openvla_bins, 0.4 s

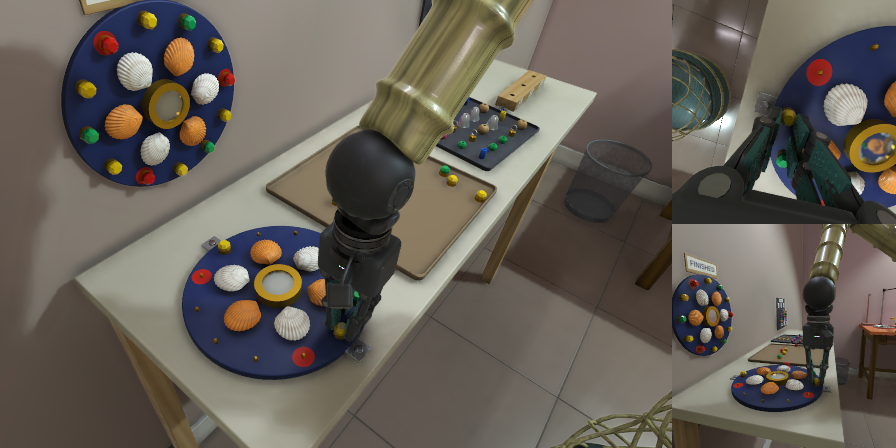R 18 120 586, -7 73 68, -82 -43 38, 18. Base. Camera 523, 6 -73 -69

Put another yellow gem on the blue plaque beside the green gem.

128 128 128 128 128 128 74 128 128 128
